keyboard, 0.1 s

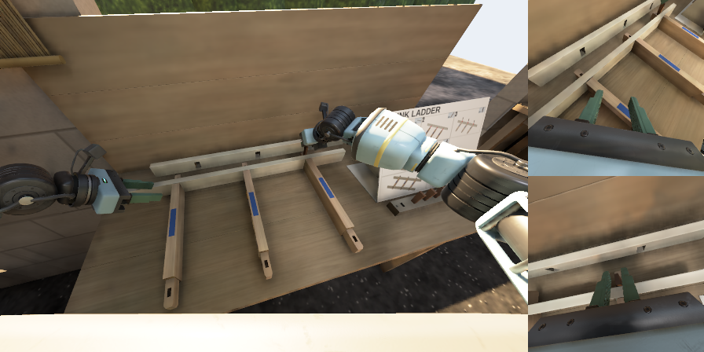R 167 424 552, -15 78 60, 97 0 24, 19. L -305 384 290, 50 70 50, 71 0 -70, 46. Base. Head 0 48. Camera 529, 0 74 67, 100 0 0

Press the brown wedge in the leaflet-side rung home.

R> r2
